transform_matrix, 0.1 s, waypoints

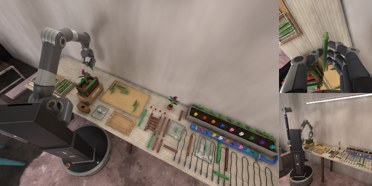R 631 -160 221, -6 9 -99, 50 -86 -10, 13, tips 0 -20 176, 30 15 178, 0 15 178, -30 15 178. Base. Camera -421 -517 1139, 57 -11 -81, -10 -99 6
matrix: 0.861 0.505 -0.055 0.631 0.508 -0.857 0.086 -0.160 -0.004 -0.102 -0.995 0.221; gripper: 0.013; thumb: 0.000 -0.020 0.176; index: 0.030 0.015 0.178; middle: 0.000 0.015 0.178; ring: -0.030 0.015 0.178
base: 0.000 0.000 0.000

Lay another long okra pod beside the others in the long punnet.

matrix: 0.959 0.283 -0.029 0.642 0.284 -0.952 0.114 -0.099 0.005 -0.117 -0.993 0.212; gripper: 0.000; thumb: 0.000 -0.014 0.174; index: 0.030 0.013 0.177; middle: 0.000 0.012 0.177; ring: -0.030 0.013 0.177
